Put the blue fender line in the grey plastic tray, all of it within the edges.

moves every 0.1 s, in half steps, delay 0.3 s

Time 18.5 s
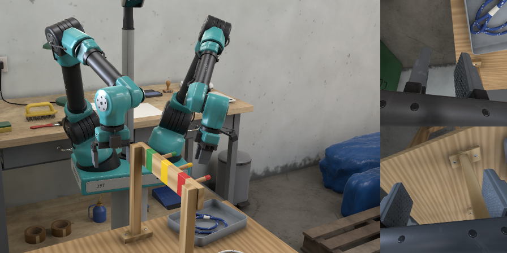C519 R446644584500600500593500538094 L516658630479597491521495402034

hold
hold
hold
hold
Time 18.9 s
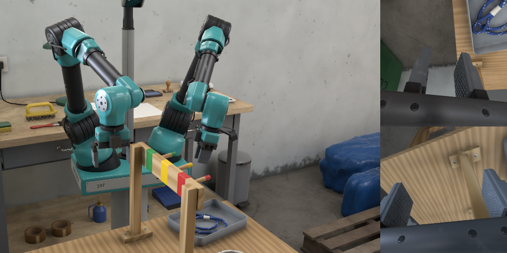C519 R446644584500600500593500538094 L516658630479597491521495402034

hold
hold
hold
hold
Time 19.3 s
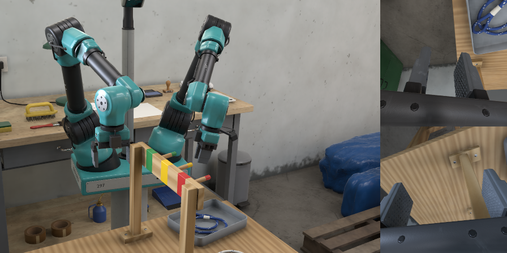C519 R446644584500600500593500538094 L516658630479597491521495402034

done
